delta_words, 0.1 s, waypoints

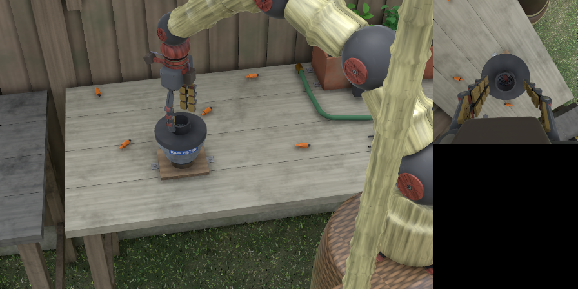R -108 1131 1322, 0 100 0, -42 0 -91, 84. Camera 1316, 0 68 73, 100 1 0

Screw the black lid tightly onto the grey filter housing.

R right 13 up 59 near 14 ccw 1
